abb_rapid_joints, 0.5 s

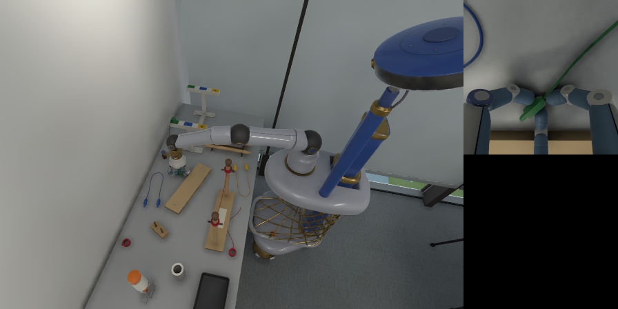R joints -19 74 -23 46 24 64 138, 684 112 -1, 0 0 -100, -73 -68 0, 19, tips 0 -18 133, 15 9 133, -15 9 133. Torso joints 539. Base. Camera 308 847 1175, 8 -62 -78, -98 -19 5
MoveAbsJ [-18.5,73.6,-22.6,45.7,24.5,64.3,137.7], vmax, fine, tool0;
g_MoveTo 19.4;
Set_thumb [0.0,-18.3,132.7];
Set_index [14.6,8.6,132.6];
Set_middle [-15.3,9.4,132.8];
Set_torso [539.4];
Set_base [0.0,0.0,0.0];

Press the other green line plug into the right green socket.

MoveAbsJ [-18.4,73.7,-22.6,45.6,24.5,64.3,137.6], vmax, fine, tool0;
g_MoveTo 5.2;
Set_thumb [0.0,-12.8,128.9];
Set_index [4.6,2.6,126.9];
Set_middle [-7.2,4.0,126.9];
Set_base [0.0,-0.1,0.0];
